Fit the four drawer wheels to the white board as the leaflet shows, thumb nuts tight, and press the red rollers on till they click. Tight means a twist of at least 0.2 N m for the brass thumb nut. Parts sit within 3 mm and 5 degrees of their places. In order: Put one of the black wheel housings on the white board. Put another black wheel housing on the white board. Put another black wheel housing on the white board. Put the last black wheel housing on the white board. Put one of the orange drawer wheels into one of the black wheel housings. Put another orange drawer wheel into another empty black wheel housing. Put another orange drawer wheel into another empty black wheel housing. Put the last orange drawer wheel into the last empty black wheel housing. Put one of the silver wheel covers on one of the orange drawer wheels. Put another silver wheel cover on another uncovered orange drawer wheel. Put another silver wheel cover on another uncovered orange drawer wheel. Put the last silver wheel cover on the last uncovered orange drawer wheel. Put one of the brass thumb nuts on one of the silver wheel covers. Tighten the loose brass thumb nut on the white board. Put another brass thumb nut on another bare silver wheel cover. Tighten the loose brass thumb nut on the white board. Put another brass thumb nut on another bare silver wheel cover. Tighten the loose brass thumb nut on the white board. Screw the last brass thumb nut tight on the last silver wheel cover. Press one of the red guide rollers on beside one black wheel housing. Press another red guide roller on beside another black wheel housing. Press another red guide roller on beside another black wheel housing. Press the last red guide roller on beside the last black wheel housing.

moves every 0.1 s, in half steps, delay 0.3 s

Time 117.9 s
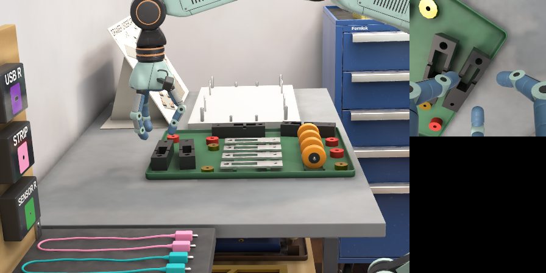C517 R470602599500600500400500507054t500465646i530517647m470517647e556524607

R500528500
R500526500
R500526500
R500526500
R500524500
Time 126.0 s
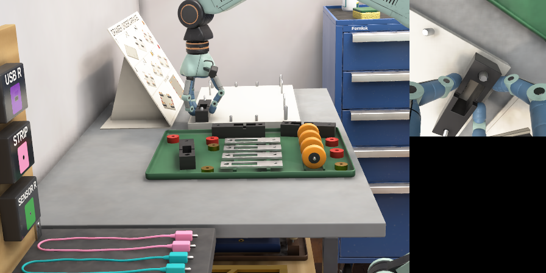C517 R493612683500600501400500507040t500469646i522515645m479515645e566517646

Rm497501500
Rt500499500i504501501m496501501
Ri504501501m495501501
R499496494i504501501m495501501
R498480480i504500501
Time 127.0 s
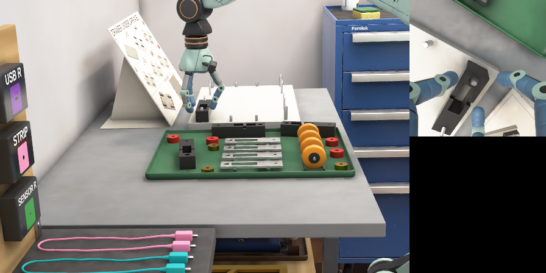C517 R492606676500600501400500507056t500464647i531518647m469518646e566513643

R486494369498494498500
R488498369498494500500
R486498369498494500500
R486500369500494500500
R487502373500494500500
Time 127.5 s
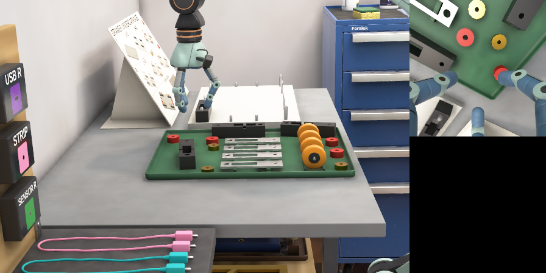C517 R489599643500600500400500502058t500463646i532519647m468519647e568504629

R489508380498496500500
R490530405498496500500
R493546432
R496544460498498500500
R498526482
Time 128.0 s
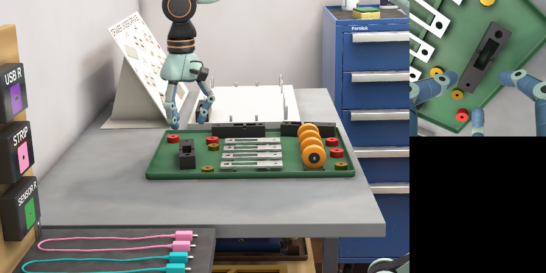C517 R486600609500600501400500497058t500463646i532519647m468519647e567504614

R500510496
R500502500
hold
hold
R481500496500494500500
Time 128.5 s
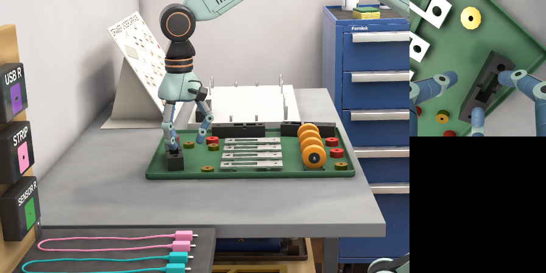C517 R485608601500600500400500496058t500463646i532519647m468519647e564509609

R465500492500490500500
R467502491500492500500
R477500494500494500500
R490500497
hold
hold
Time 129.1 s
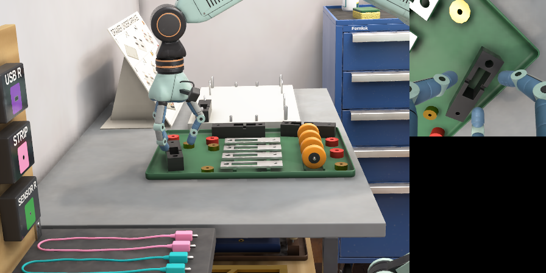C517 R479608600500600500400500491058t500463646i532519647m468519647e560514609

hold
R500504500
R500512500
R500520500
R500524500
R500524500
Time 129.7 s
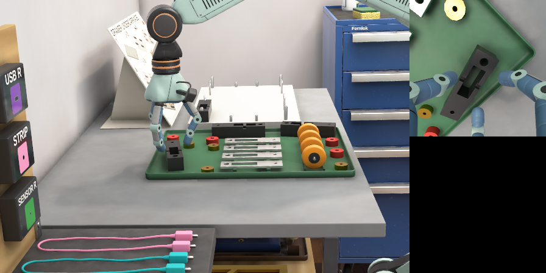C517 R478608600500600500401500489058t500463646i532519647m468519647e559516608

R500522500
R500516500
hold
R500502500
Rt500505500i496497500m504497500
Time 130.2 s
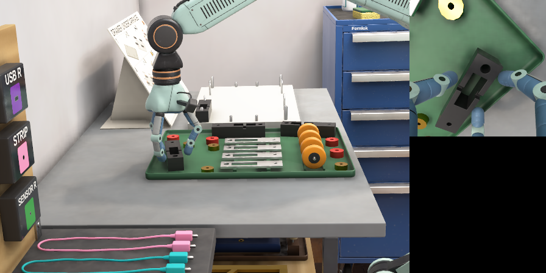C517 R478614600500600500401500489058t500463646i532519647m468519647e558518608

hold
Ri495497500m504497500
Ri498499500m502499500
Rt500503499i495497498m505497498
Rt500507498i492495497m509495497
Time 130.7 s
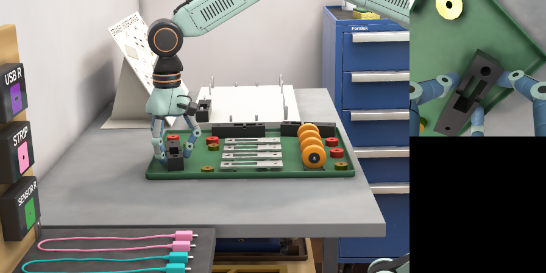C517 R478615600500600500401500489050t500467646i529517647m471516647e558519608

hold
Rt500507498
Rt500508498i496496499m503496499
Rm502495499
Ri497495499
R500498502500502500500
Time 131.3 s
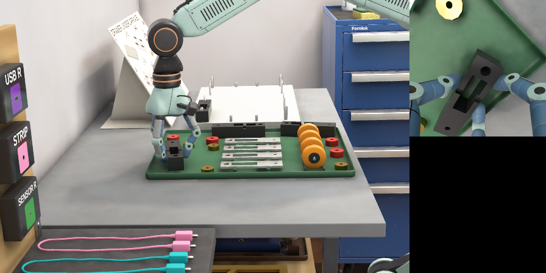C517 R478615600500600500401500489042t500469646i523515645m477515645e558519608

R501488510500512500500
R505478524500526500500
R511464545500546500500t500507498i498494499m502494499
R515454565500564500500
R516448577498578500500
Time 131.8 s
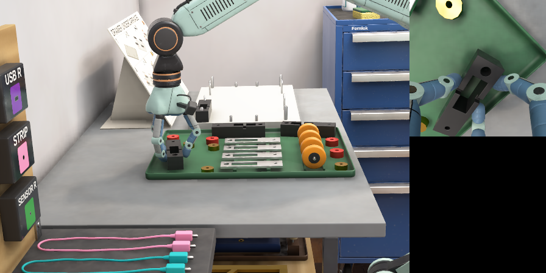C517 R478614600500600500400500493041t500469646i523515645m477515645e558518609

R517448585500588500500
R517450589500592498500
R519458586500590498500i499494499
R519470586500592500500
R519484586500590500500
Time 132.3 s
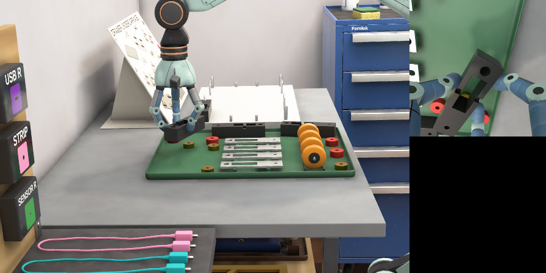C517 R482602618500600500415500553041t500468646i523514646m477514646e564509617

R517496587500592500500
R517500587500592500500i500495499m501495499
R517500589500592500500
R519498588500592500500
R519500586500590500500
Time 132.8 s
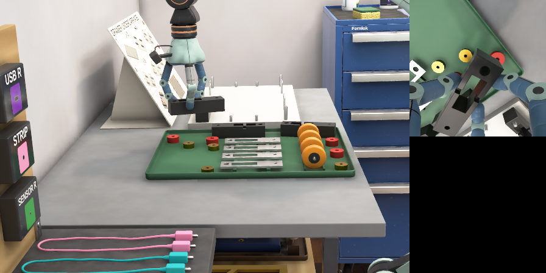C517 R487595641500600500484500599041t500468647i523514646m477514646e568504627

R517500587500592500500
R517500585500590500500
R519500586500590500500
R517500585500588500500
R517500581500586500500
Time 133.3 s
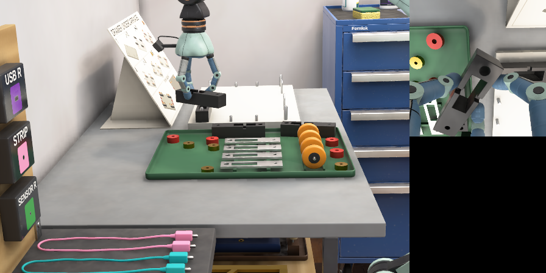C517 R492595665500600500565501576042t500468647i524514646m477514646e570505637

R515500567500572500500
R511500549500552500500
R505500530500532500500
R501500514500514500500
R500500504502504500500
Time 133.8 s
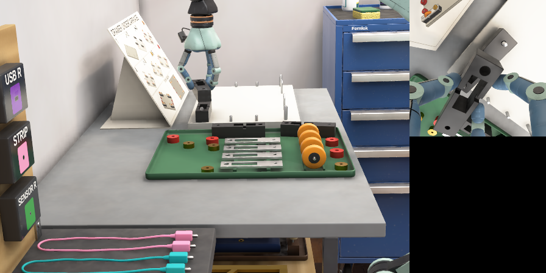C517 R497595686500600500600500508042t500468647i524514646m477514646e571509647

hold
hold
hold
hold
B500496500
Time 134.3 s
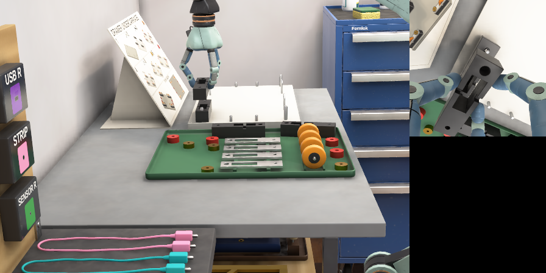C517 R498596691500600500600500492042t500468647i524514646m477514646e571510649

B500492500
R500500502498500500500 B501487500
B502483500
B502480500
B502477500
B503473500
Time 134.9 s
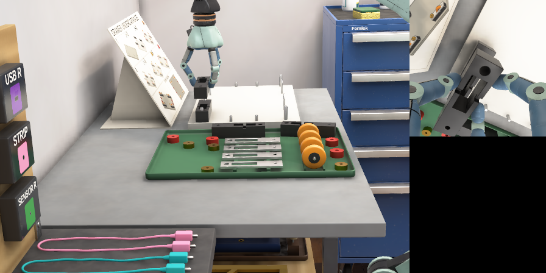C517 R498595694500600500600500492042t500468647i524514646m477514646e571511652

B503470500
B503468499
B504466499
B504464500
B504462500
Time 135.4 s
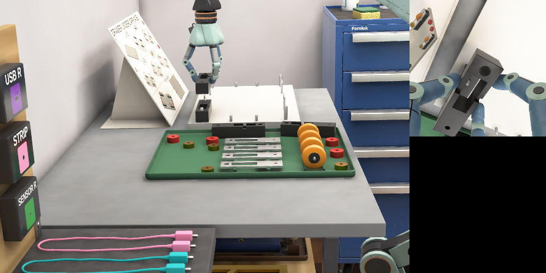C517 R499596709500600500600500492042t500468647i524514646m477514646e572511665

B504462500
B504462500
B503462500
B503463500
B504465500
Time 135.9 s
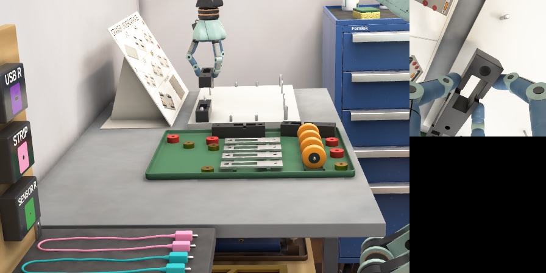C517 R501595729500600500600500492042t500468647i524514646m477514646e574511685

B504466500
B503468499
B503470499
B503473500
B502476500
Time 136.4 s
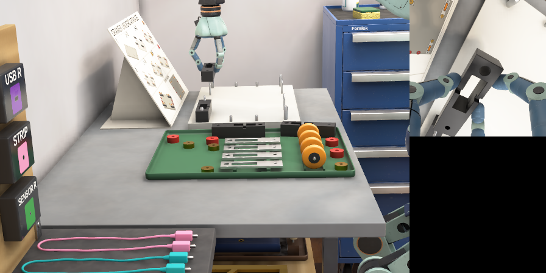C517 R502596749500600500600500492042t500468647i524514646m477514646e575511705

B502480500
B502484500
B501488500
B501491500
hold
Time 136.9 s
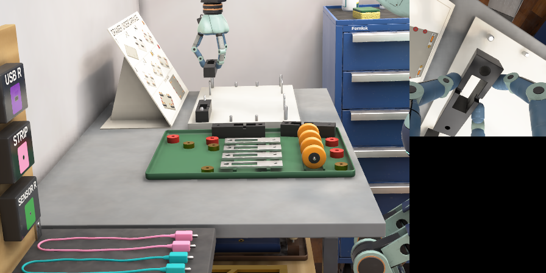C517 R504596762500600500600500492042t500468647i524514646m477514646e577511719

hold
hold
hold
hold
hold
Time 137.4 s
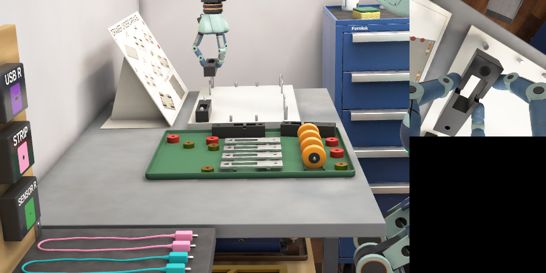C517 R504596765500600500600500492042t500468647i524514646m477514646e577511723

R500502504
R499506508
R499508508
R499508508
R499508508
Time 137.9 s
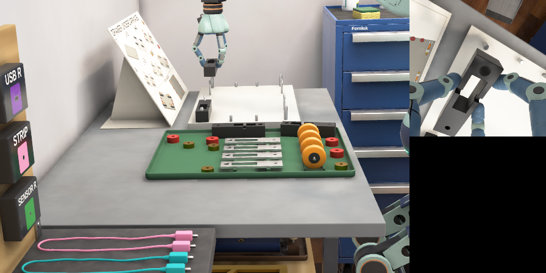C517 R504596766500600500600500492042t500468647i524514646m477514646e577511723

R499508510
R499508510
R501508506
R500510502
R500510500
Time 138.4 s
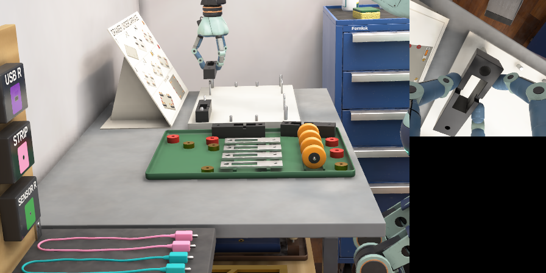C517 R503598768500600500600500492042t500468647i524514646m477514646e576513725

R500510500
R500512500
R500512500
R500512500
R500510500
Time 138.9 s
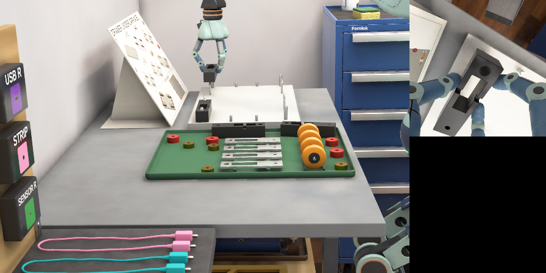C517 R503601769500600500600500492042t500468647i524514646m477514646e575515725

R500510500
R500510500
R500510500
R500512500
R500512500
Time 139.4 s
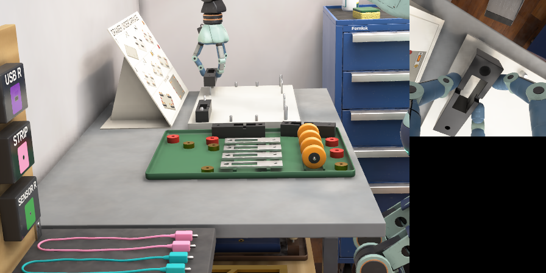C517 R503604769500600500600500492042t500468647i524514646m477514646e575516726

R500510500
R500510500
R500512500
R500512500
R500512500
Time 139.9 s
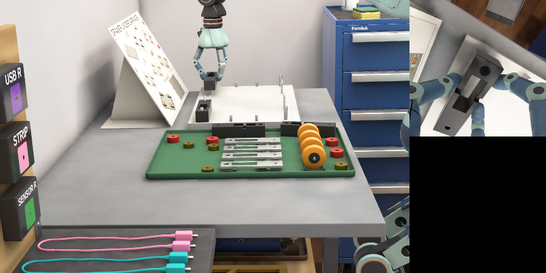C517 R503607769500600500600500492042t500468647i524514646m477514646e574517726

R500512500
R500510500
R500510500
R500508500
hold
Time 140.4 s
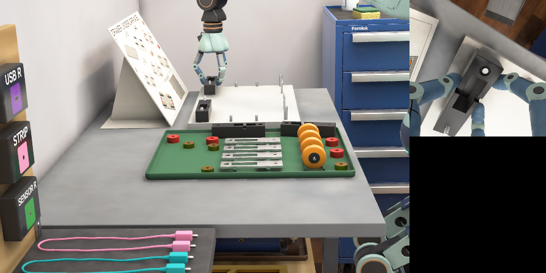C517 R503610769500600500600500492042t500468647i524514646m477514646e574518726

hold
Rt500506498i499497499m500497499
Rt500501500i500499500m500499500
Rt500498500i501501500m499501500
Rt500496500i504502500m497502500
Rt500496500m496502500
hold
Rt500500499i504502501m496502501
Rt500501500m496502501
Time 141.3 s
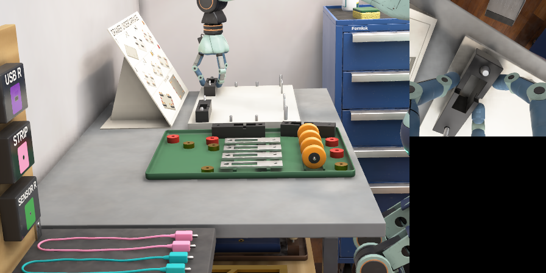C517 R503612769500600500600500492045t500465647i524515646m476515646e573519727

R500494500i503502501
R500480500i502501500
R502464496500498500500
R502446482500494500500m499500500
R504444459500486500500t500499500i502501500m498500500
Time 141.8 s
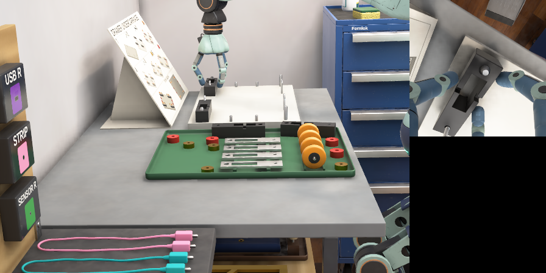C517 R503611769500600500600500492054t500464647i530517647m470518647e573519727

R505458431500476500500
R506480405500466498500
R508494387500460498500
R509500376500456500500
R509500376500454500500
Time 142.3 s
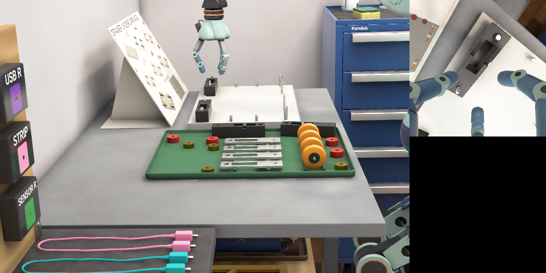C517 R504599758499600500600501506057t500463647i532518646m468518647e577509721

R509500376500454500500
R509500374498454500500
R509500374498452498500
R509500378500452498500
R507500379500452500500
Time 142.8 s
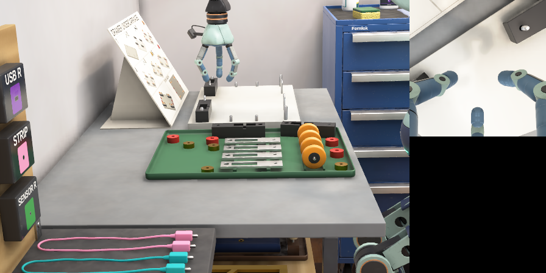C517 R507599724499600500589500546058t500463647i532519646m468518647e581497705

R509500376498450500500
R509500374498450500500
R509500374500450500500
R509500376500452500500
R509500378498452498500
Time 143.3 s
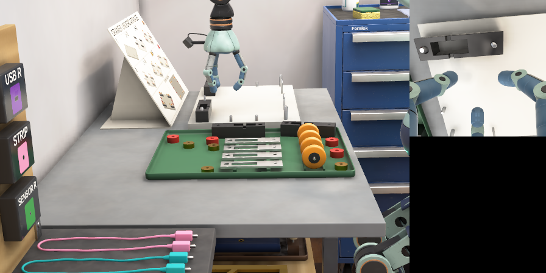C517 R509599691500600500558500581058t500463647i532519646m468518647e584492692

R508508389498456498500
R507530411498464500500
R503546435500474500500
R502542464500486500500
R500526484498494500500
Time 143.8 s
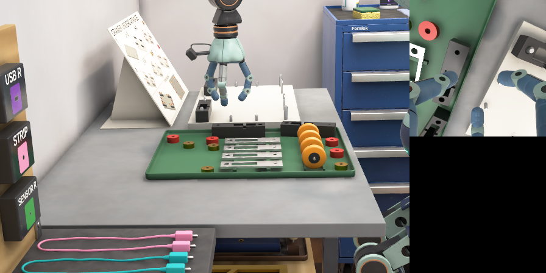C517 R511600659500600500518500598058t500463647i532519646m468518647e584493679

R500510496
R500502500
hold
hold
R502506504
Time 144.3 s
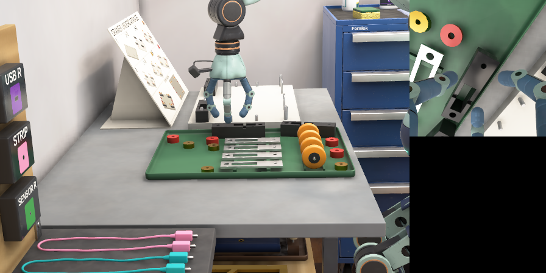C517 R512608652500600500508500600058t500463647i532519646m468518647e580497675

R505512506500498500500
R502518504
R500522502
R500526500
R500524500
R500514500
R500506500
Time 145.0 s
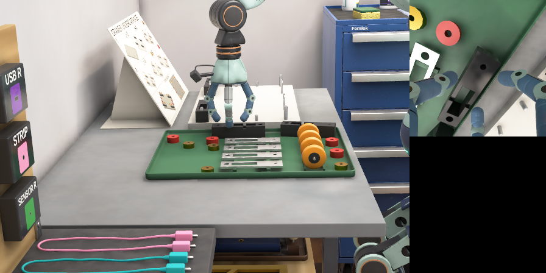C517 R512611652500600500508500600058t500463647i532519646m468518647e579498675

hold
hold
Rt500505500i496498500m504498500
hold
Rt500505500i496498500m504498500
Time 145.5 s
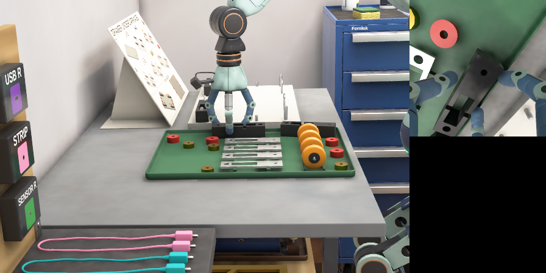C517 R512615652500600500508500600058t500463647i532519646m468518647e578499674

Rt500504500i496498500m504498500
Rt500502500i499499500m502499500
Rt500505498i495497498m505497498
Rt500507497i493495497m508495497
hold
Rt500507498i494495498m506495498
Ri496495499m504495499
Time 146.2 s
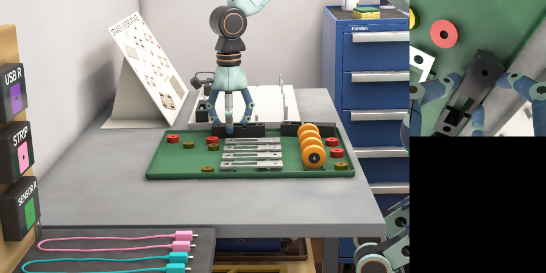C517 R512615652500600500508500600047t500469647i527516646m473516647e578499674

Rt500508498
Rm503494499
hold
R500494500
R500484500
